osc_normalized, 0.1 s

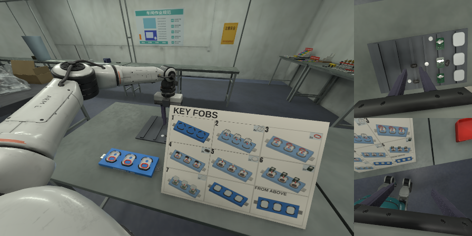R 301 -200 1072, 0 0 -100, 0 -100 0, 128. L 559 352 878, -1 0 -100, 32 -95 0, 41. Base. Camera 145 46 1264, 70 44 -57, 53 -85 0

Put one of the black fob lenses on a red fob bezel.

[0.000, 0.000, 0.000, 0.000, 0.000, 0.000, -1.00, 0.009, -0.003, -0.028, 0.000, 0.000, 0.000, 0.36, 0.000, 0.000, 0.000]
